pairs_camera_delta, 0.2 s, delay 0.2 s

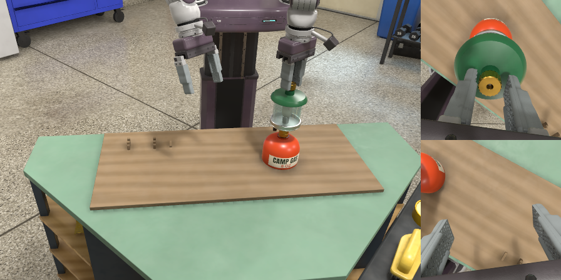R -18 -147 992, 24 92 30, -70 38 -60, 94. L 216 -154 1026, -2 83 56, -77 34 -54, 34. Base. Camera 711, 3 -83 -56

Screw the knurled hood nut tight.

R: position x=+0 y=+0 z=+0 | L: position x=+0 y=-1 z=-1 rotation rx=+1.2 ry=-42.4 rz=-29.0 | base forward=+0 left=+0 turn_left=+0.0
